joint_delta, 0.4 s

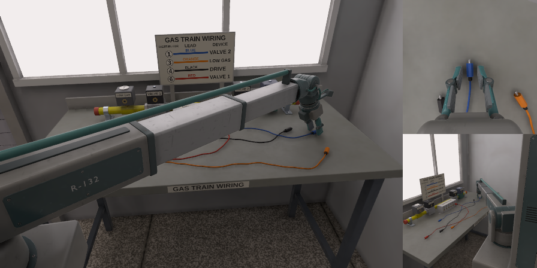R joints 59 87 254 238 -6 -61 14, 577 -909 24, 14 -42 -90, -94 -33 0, 32. Torso joints 649. Base. Camera -258 -321 558, 85 -13 -51, -17 -99 -3

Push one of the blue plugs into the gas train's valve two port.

R499498500500497502507468 B500500500
